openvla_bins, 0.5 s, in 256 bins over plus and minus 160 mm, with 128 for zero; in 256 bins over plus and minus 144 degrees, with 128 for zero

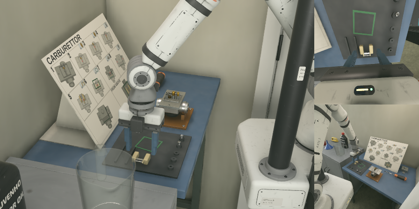R -42 116 1119, -2 87 50, 96 15 -22, 60. Base. Camera 699, 2 -87 -49

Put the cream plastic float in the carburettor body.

127 143 137 128 128 128 139 128 128 128
